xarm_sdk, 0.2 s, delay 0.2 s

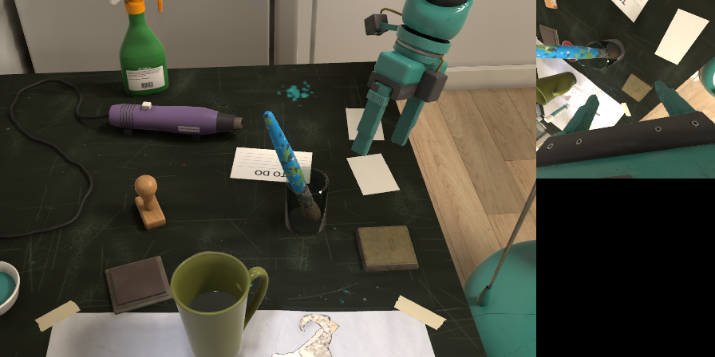R 538 -296 896, 39 -4 -92, -92 4 -39, 94. Camera 1157 37 1457, -55 -48 -68, -66 75 0
arm.set_servo_cartesian([537.9, -296.5, 896.2, -157.2, -1.2, -92.9])
arm.set_gripper_position(726)

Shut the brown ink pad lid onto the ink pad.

arm.set_servo_cartesian([538.4, -245.3, 886.4, -165.9, -19.0, -69.7])
